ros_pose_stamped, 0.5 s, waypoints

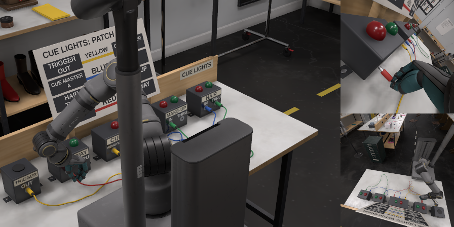R 408 44 43, 3 4 -100, -2 -100 -4, 1, tips 13 34 104, 18 48 105, 4 48 105. Base. Camera -838 736 1120, 64 -57 -51, -67 -75 0
pose: {position: {x: 0.4080, y: 0.0444, z: 0.0425}, orientation: {x: -1.000, y: 0.009, z: -0.017, w: 0.018}}
gripper: {position: 0.0009}
thumb: {thumb_x: 0.0132, thumb_y: 0.0344, thumb_z: 0.1036}
index: {index_x: 0.0180, index_y: 0.0482, index_z: 0.1053}
middle: {middle_x: 0.0036, middle_y: 0.0476, middle_z: 0.1048}
base: {forward: 0.0000, left: 0.0000, turn_left: 0.000}

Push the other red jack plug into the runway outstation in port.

pose: {position: {x: 0.4297, y: 0.0444, z: 0.0428}, orientation: {x: -1.000, y: 0.009, z: -0.017, w: 0.018}}
gripper: {position: 0.0006}
thumb: {thumb_x: 0.0142, thumb_y: 0.0484, thumb_z: 0.0986}
index: {index_x: 0.0173, index_y: 0.0382, index_z: 0.1012}
middle: {middle_x: 0.0037, middle_y: 0.0429, middle_z: 0.1028}
base: {forward: -0.0004, left: 0.0000, turn_left: 0.000}
